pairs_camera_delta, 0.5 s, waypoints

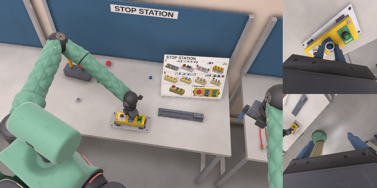R 427 126 972, -2 55 84, 80 51 -31, 110. L -65 143 1628, -1 55 84, 54 71 -45, 30. Base. Camera 1525, 2 -54 -84

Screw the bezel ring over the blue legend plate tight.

R: position x=+0 y=+0 z=+0 | L: position x=+0 y=+1 z=+1 rotation rx=-0.7 ry=+21.5 rz=+33.2 grip=+12 | base forward=+0 left=+0 turn_left=+0.0
